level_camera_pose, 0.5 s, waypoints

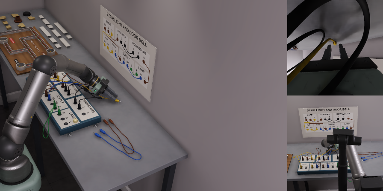R -62 1143 1521, 81 54 -23, 27 0 96, 25. Base. Camera 1168, 5 59 80, 100 -9 0
R485786630581554477527500596025 B500500500

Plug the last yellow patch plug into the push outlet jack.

R485788630581554477527500596025
